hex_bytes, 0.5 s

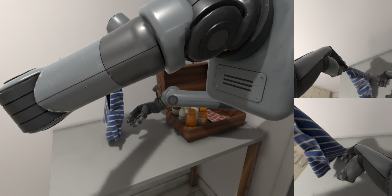R -76 439 736, -60 56 -57, -54 25 81, 39, tips 17 19 123, 26 75 124, 6 75 124, -15 76 121. L -150 199 726, -10 98 15, 61 18 -77, 0, tips 14 -46 122, 24 -50 125, 6 -52 123, -13 -47 121. Camera 537, -1 40 92, 100 3 0

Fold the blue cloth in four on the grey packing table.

800800800800800800968800800800800800800800800800800800800800800800800800800FFF800800800800800800800800800800800800
